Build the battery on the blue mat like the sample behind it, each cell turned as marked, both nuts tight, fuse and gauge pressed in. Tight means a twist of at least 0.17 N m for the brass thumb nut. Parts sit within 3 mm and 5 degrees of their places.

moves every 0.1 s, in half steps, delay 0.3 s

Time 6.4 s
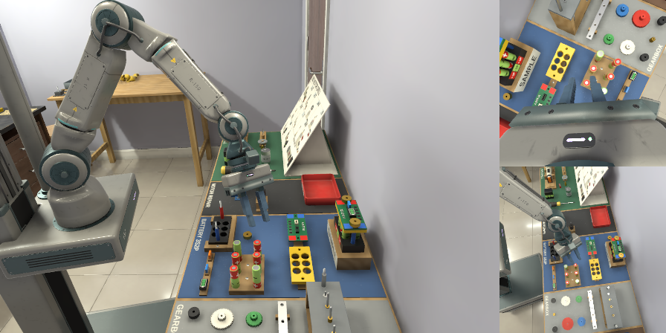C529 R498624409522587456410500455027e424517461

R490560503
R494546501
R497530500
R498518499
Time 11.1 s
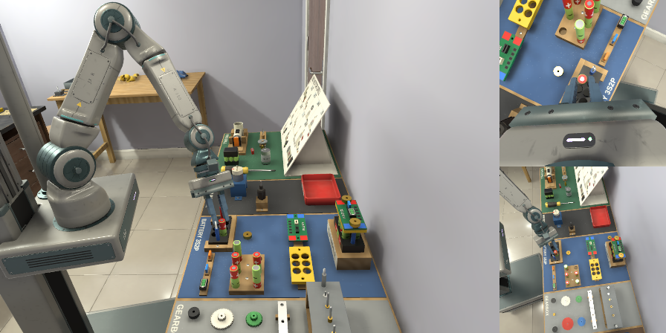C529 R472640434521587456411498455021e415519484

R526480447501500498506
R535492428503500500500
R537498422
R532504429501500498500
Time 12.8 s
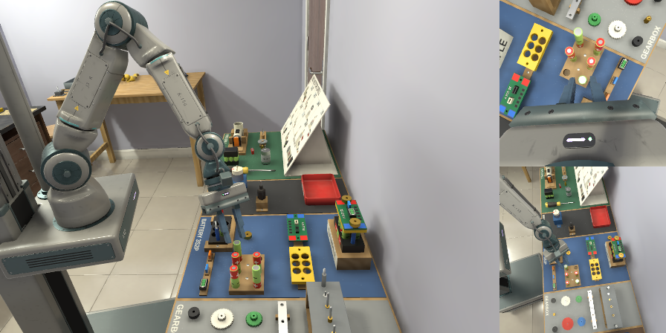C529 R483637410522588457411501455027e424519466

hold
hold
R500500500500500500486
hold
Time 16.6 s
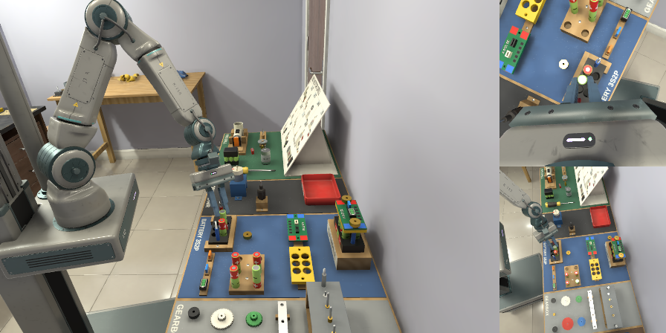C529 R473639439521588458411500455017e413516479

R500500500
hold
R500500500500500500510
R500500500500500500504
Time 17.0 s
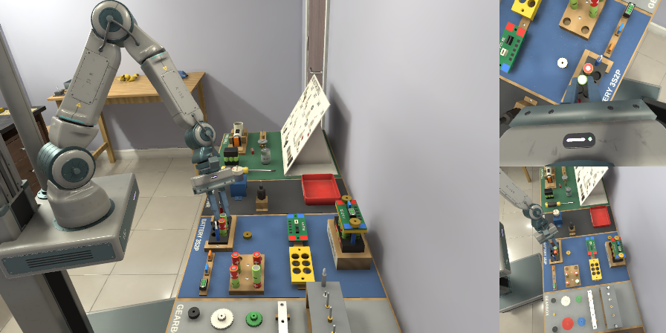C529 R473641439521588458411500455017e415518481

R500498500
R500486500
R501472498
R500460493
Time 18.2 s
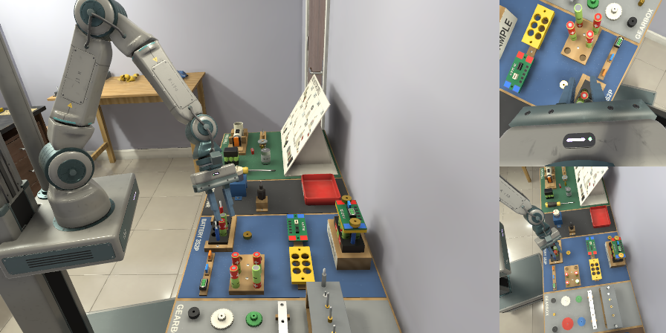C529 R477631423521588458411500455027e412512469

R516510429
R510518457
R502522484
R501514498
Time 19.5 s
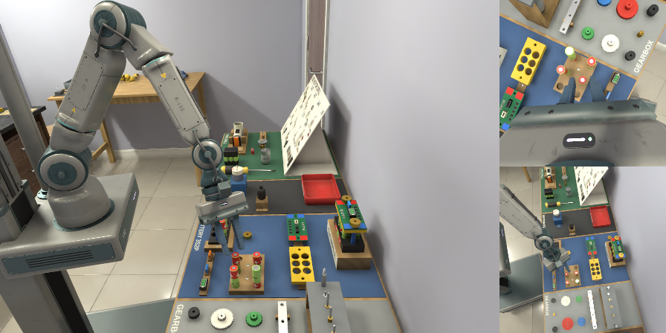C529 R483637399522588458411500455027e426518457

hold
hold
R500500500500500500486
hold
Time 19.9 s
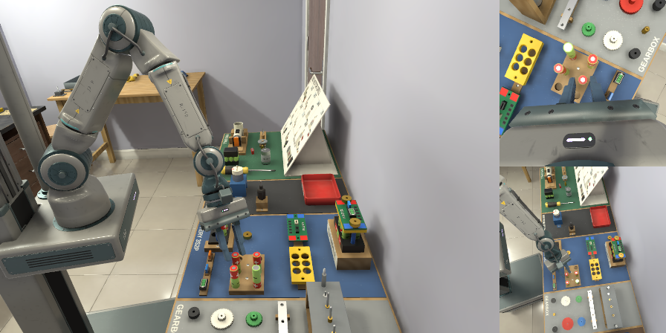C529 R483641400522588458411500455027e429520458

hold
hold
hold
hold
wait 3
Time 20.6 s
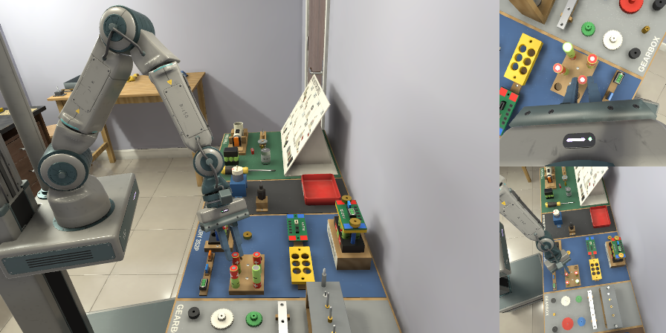C529 R483641400522588458411500455017e429520458

hold
R500486500
R500468500
R500442500
R500422500
R499410502
R497412510
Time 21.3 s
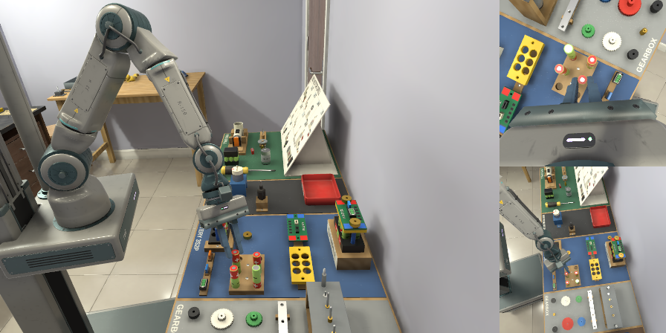C529 R483638400522588458411500455017e427518457

R492436537e435472496
R487464566e448480508
R484484586e458486518
R481496597498500499500e466490522
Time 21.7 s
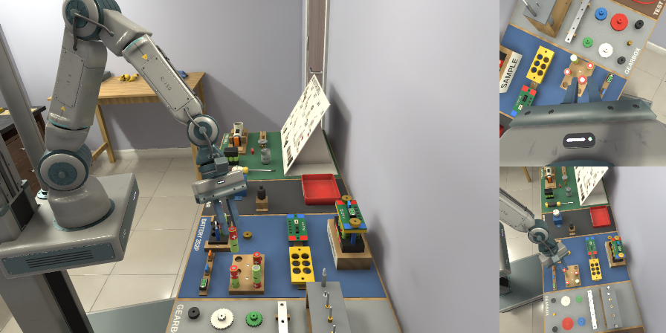C529 R482622400522588458411501455017e412510453

R480500598
R479502600
R480502598
R481506591
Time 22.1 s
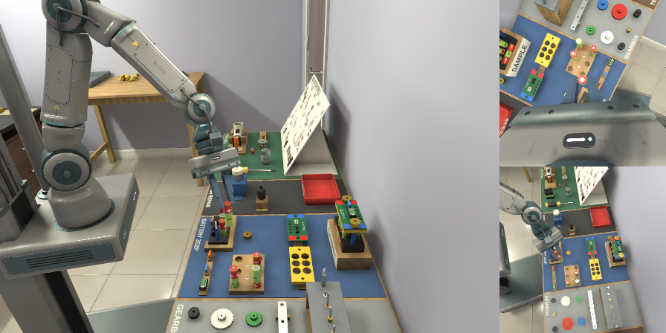C529 R479615418522588458411501455017e402506456

R484526571
R490550545
R496572522
R500582507
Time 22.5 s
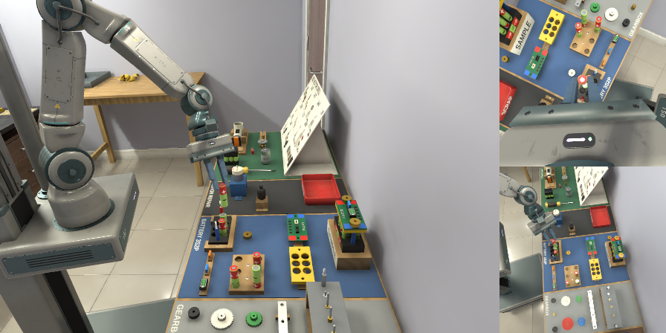C529 R474616439522588458411501455017e397505460

R500566500
R498542499
R498518499
hold
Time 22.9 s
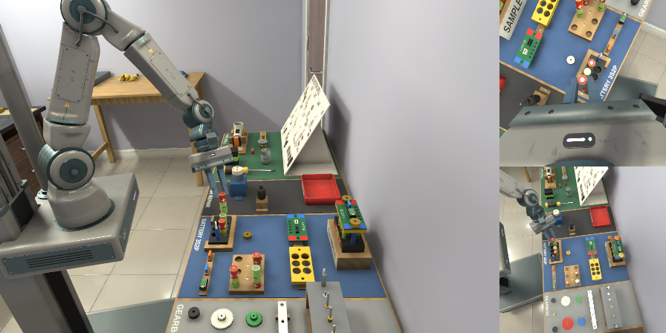C529 R473630445522588457411500455017e406510470

hold
hold
hold
R500506500502500501500
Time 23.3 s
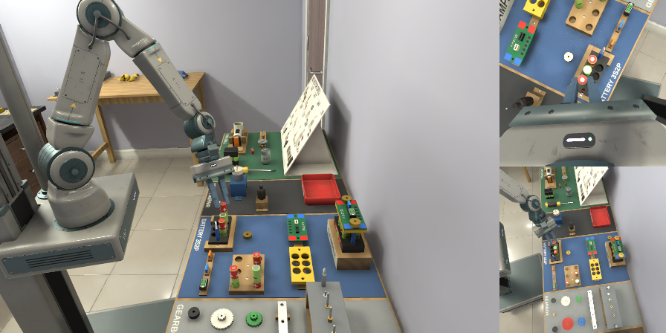C529 R473636445522588458411501455017e410513474

R500512500
R500516500502500501500
R500518500
R500520500
R499518502
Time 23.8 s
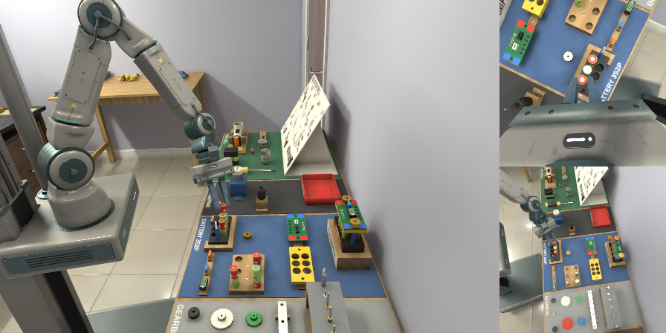C529 R473637445521588458411501455017e411513474

hold
R500502500
hold
hold
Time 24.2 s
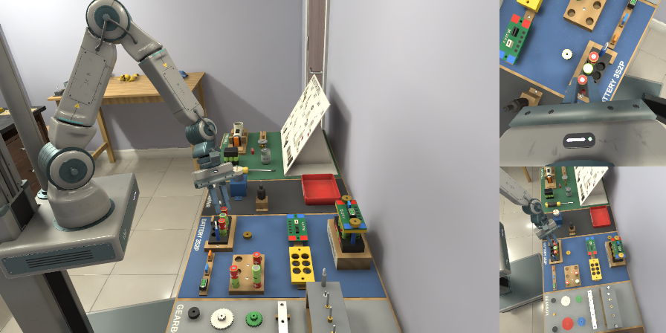C529 R473641445521588458411500455017e414516476

R500500500500500500510
R500500500500500500504
hold
hold
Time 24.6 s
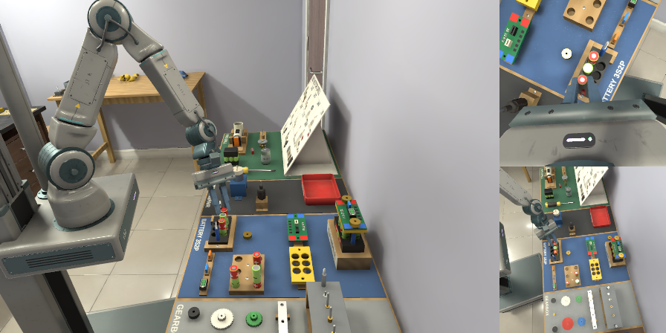C529 R473641445521588459411500455017e414516477

R500492500
R500480500
R501468496
R504462488500498500500
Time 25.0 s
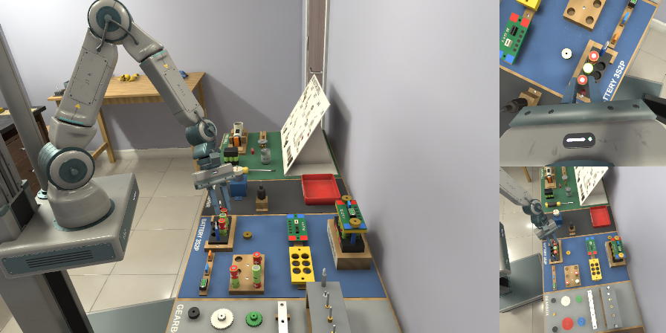C529 R473641445521588458411500455021e414516477

R513468470500494500500
R525484444500492500500
R537498425498488499506
R540502415498486499500
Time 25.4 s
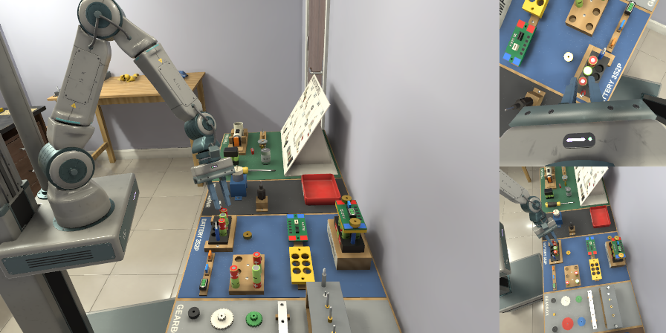C529 R474635444521589459411500455021e410513472

R541500410500486500500
R542498409500486500500
R544500410498486499500
R543500412498484499500
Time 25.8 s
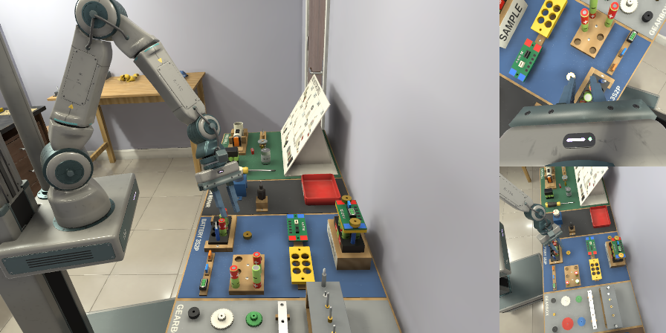C529 R481633429525588460415501447027e414513466

R538500418500486497500
R532500429501490498500
R524504453500492500500
R511510476
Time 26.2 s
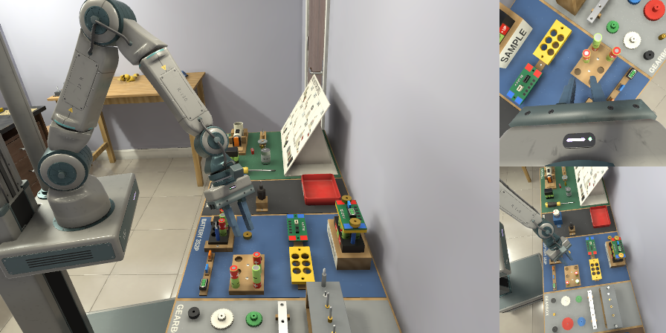C529 R490633410530588462421500438027e421515454

R504510495
R500506500
hold
hold
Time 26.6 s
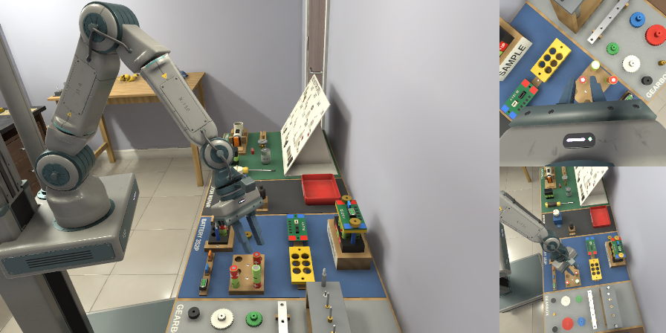C529 R495634398532588464425500433027e425517445

hold
R500508500
R500516500
R499524502
R499524502
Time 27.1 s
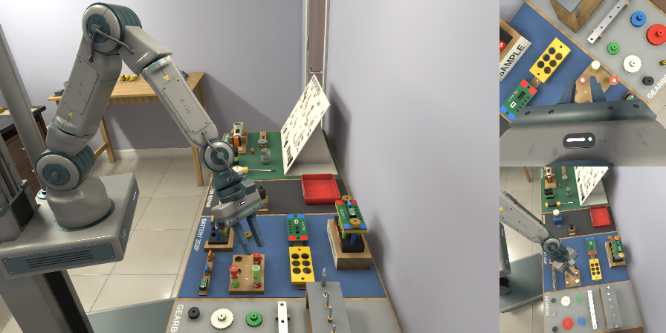C529 R495635398533587464425500434027e426517445

R498520499
R500512500
R500506500
hold
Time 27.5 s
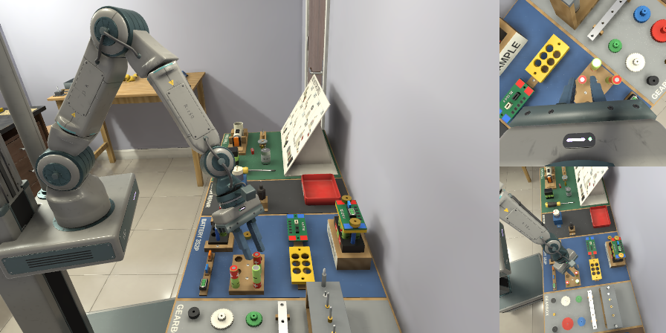C529 R495639399533587464425501434027e429520447

hold
R498498499500500500486
hold
R500500500
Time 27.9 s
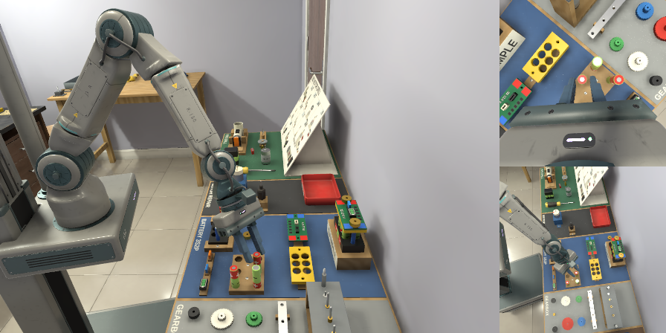C529 R495641399533587464425500434027e431521448

hold
hold
hold
R500486500
R500470500
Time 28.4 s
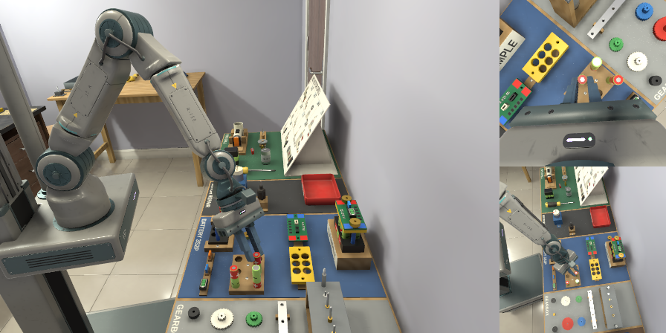C529 R495641398533587464425500434017e431521447

R500444500
R500422500
R497410500
R492412507
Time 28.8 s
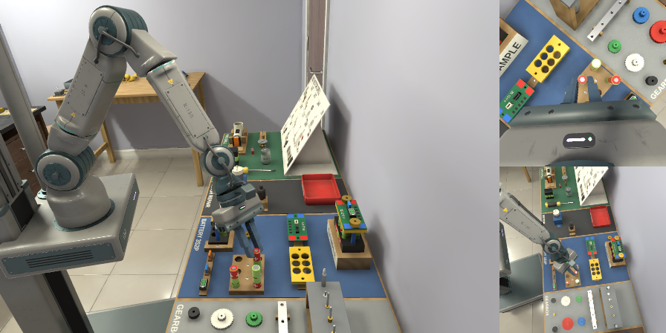C529 R495636398532587464425500434017e428519446

R479434527
R461462548
R447484565
R438496574
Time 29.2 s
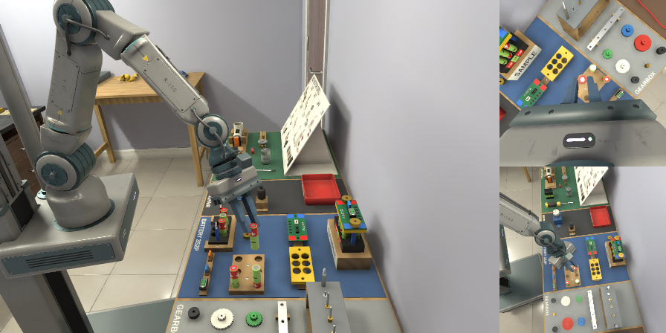C529 R494620399533587464425501434017e414511442

R436500577
R436500577
R437502575
R441508571
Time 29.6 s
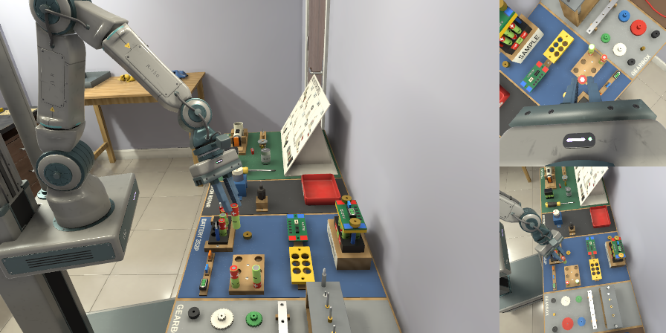C529 R482615414533587464425501434017e401506448

R456528554
R472552534
R488574516e559514515
R496580505
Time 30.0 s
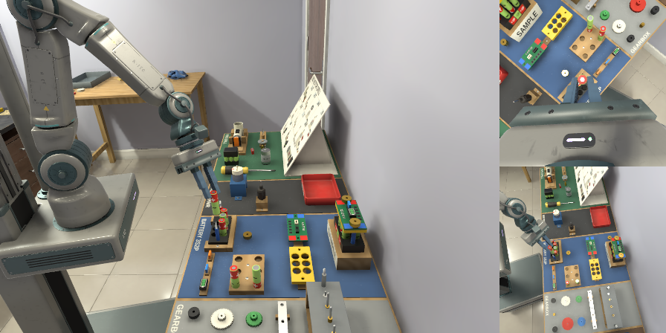C529 R469616430533587464425501434017e389503449

R500564500
R499540502
R497518500
hold
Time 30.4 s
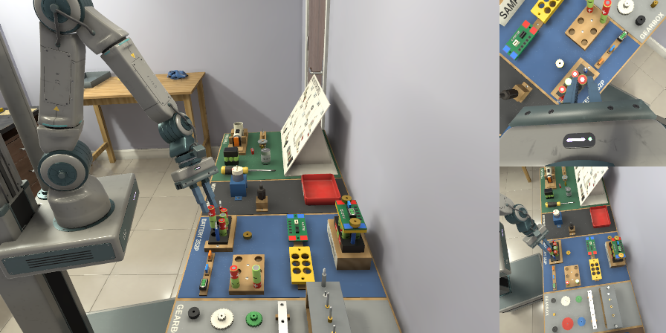C529 R466632433532588464425500434017e400506453

hold
hold
R503506500499500502500
R503512500498500503500
R502516501
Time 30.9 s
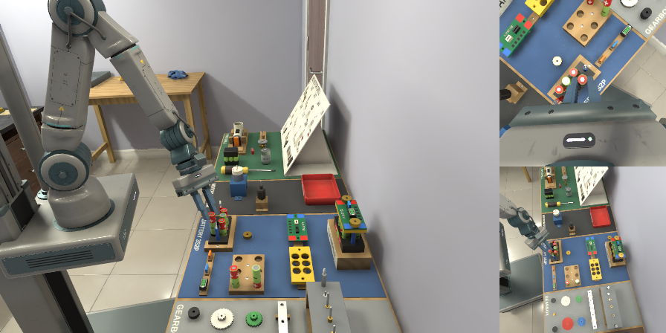C529 R466635433532588464425501434017e406508455

R499518502
R498520499
R500518500
R500510500
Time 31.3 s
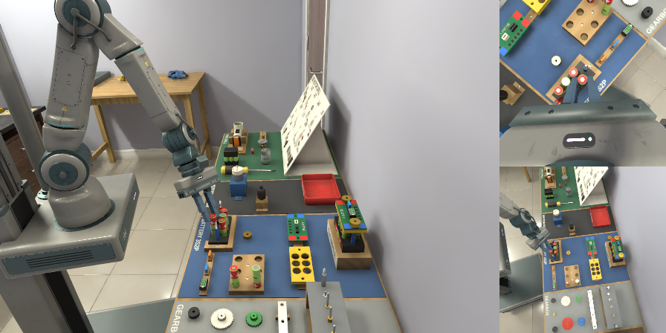C529 R467637433531588463425499434017e408509456

hold
hold
R500500500500500500510
R500500500500500500504
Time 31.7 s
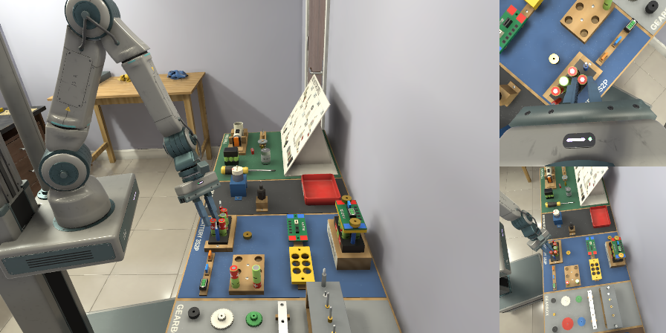C529 R467641433531588463425499434017e412511458

R500498500
R500486500
R501474498
R504464491
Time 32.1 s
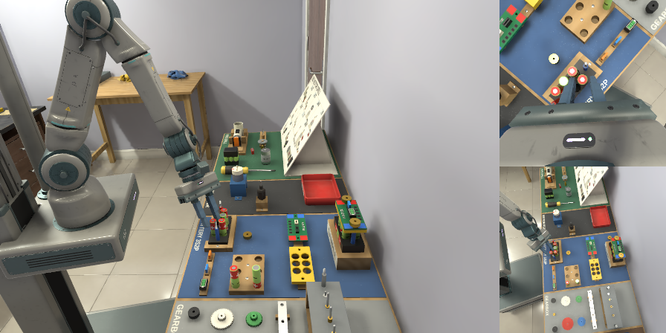C529 R467641433531588463425499434022e412511458

R512462481
R527476458
R540492435500500500503
R549500419
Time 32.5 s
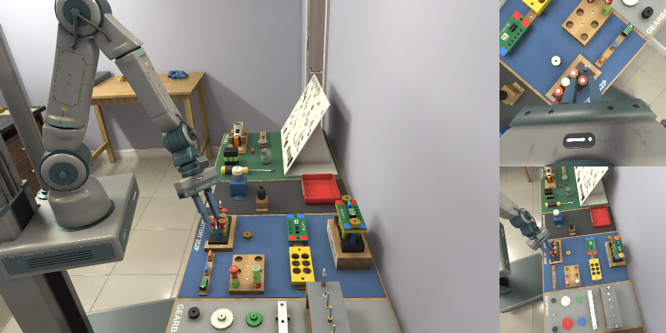C529 R467636432531588463425499434021e407508456

R553500415501500498500
R554500413
R554500413500500497500
R553498415
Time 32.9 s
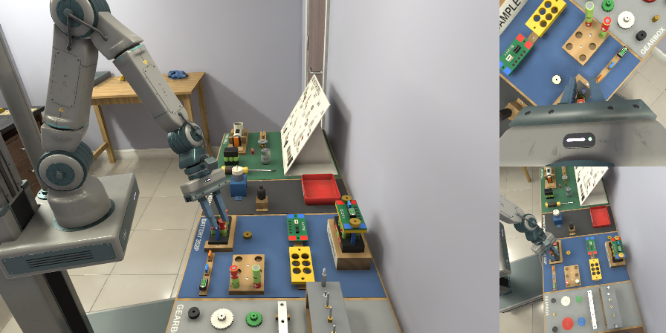C529 R475633420531588463425499434024e410509451

R552498416
R546500424
R536500440
R521506466
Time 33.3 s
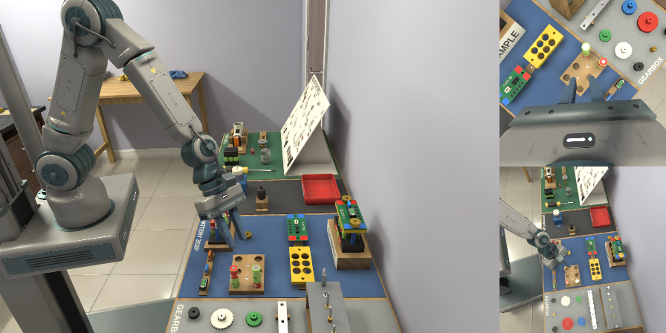C529 R486633401532587463425500434024e418513442

R510512487
R504508498
R500502500
hold
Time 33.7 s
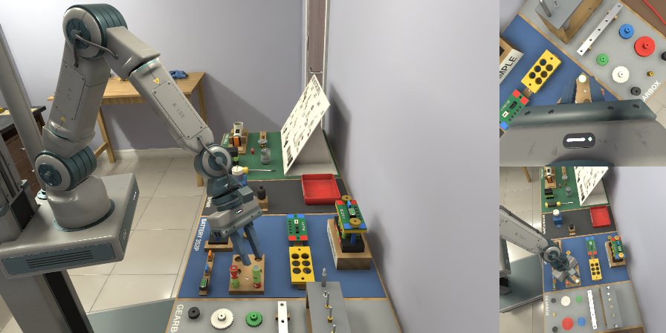C529 R494633388532587463425500434024e423517432

hold
R500508500
R500516500
R500524503500500497500
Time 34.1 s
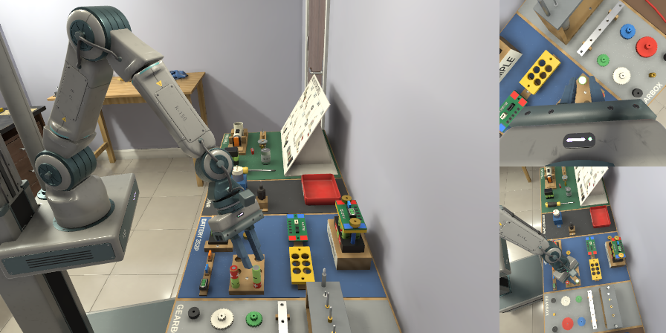C529 R494635388532587463425500433024e424518432

R499524502
R499518502500500500500
R498512499
hold
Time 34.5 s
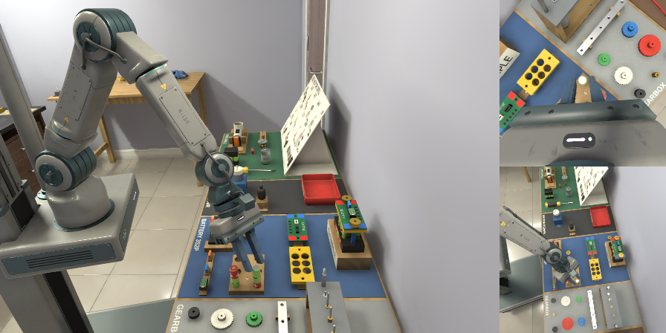C529 R495637388533587463425500434024e427519434

hold
hold
R500500500500500500489
hold
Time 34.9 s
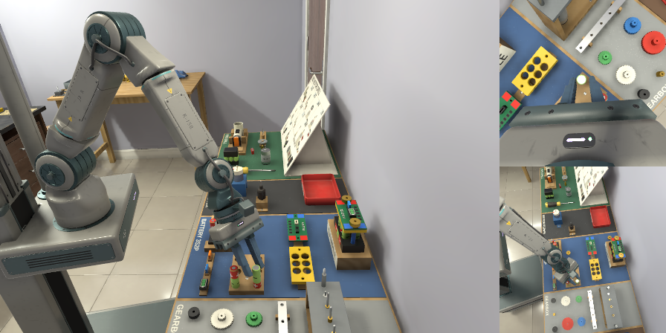C529 R494641388533587463425500434024e429521436

hold
hold
hold
hold
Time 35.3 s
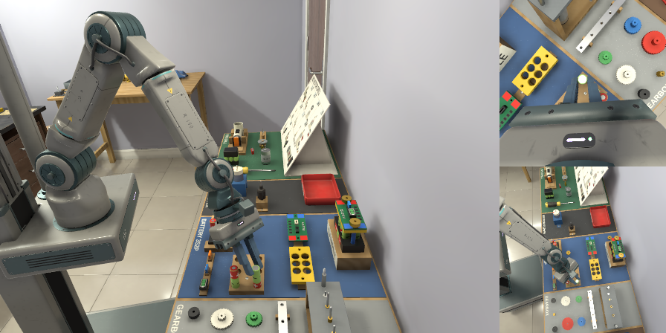C529 R494641388533587463425500434017e429521436

R500486500
R501468498
R501442498
R500420500
R498408503
R493412512
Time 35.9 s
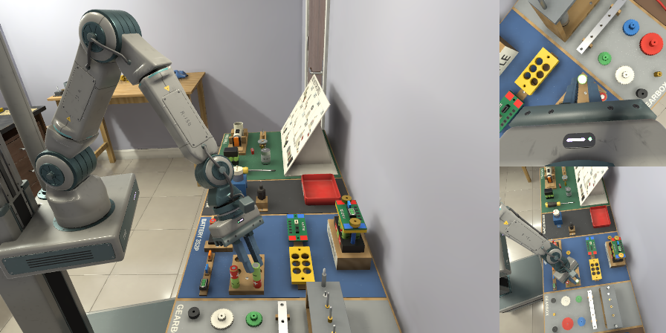C529 R495637388533587463425500434017e427519434

R482438534
R468466558
R459486580
R453496588
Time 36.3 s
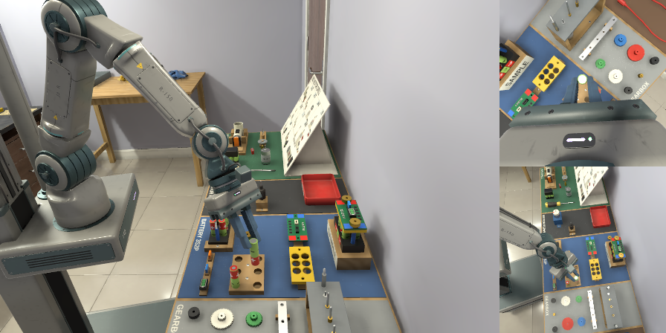C529 R494621388533587463425500434017e412511432

R452500589
R452500589
R452500589
R452502589
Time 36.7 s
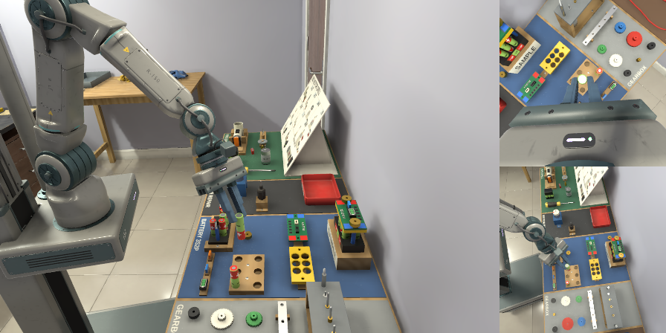C529 R485615405533587463425500433017e402506440

R452502589
R454506586502500501500
R466526564
R478550541
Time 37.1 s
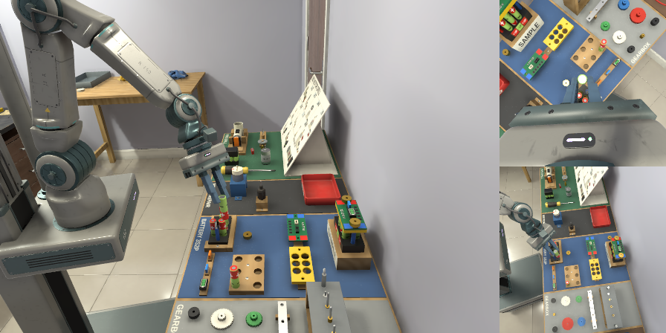C529 R475615424533587463425500434017e393504446

R491572521e567514498
R497582508
R498568499
R500542500
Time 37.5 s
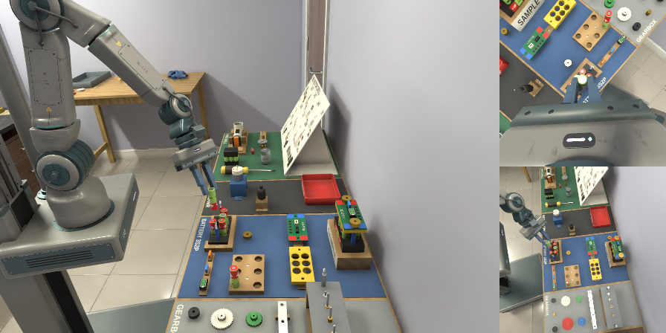C529 R467619438533587463425501434017e392504449

R499518502
hold
hold
hold
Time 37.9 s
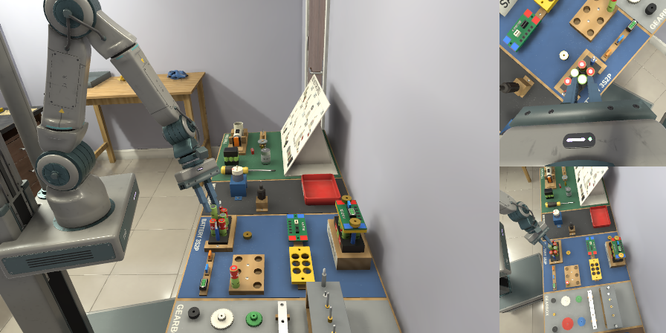C529 R467635439533587463425500434017e407507449

R500506497499500502500
R500512497496500502500
R500516500
R500518500
R500520500
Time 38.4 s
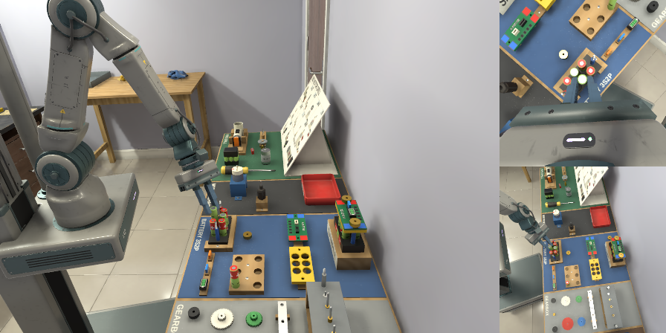C529 R467636439533587463425500434017e408508449

R500516500
R500510500
hold
hold
